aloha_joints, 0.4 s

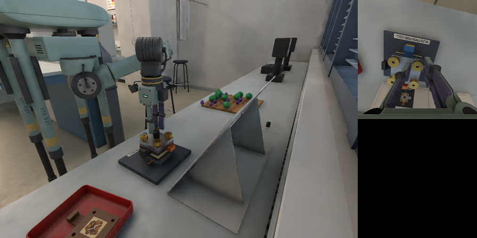R joints -71 105 74 128 68 94 111, 579 26 111, -1 0 -100, -17 99 0, 30. Torso joints 563. Base. Camera 953 -372 386, -52 75 -42, 82 57 -1
[-1.243, 1.824, 1.283, 2.229, 1.189, 1.640, 1.936, 0.25, 0.563, 0.000, 0.000, 0.000]

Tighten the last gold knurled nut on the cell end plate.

[-1.267, 1.881, 1.304, 2.231, 1.159, 1.579, 1.511, 0.14, 0.562, 0.000, 0.000, 0.000]
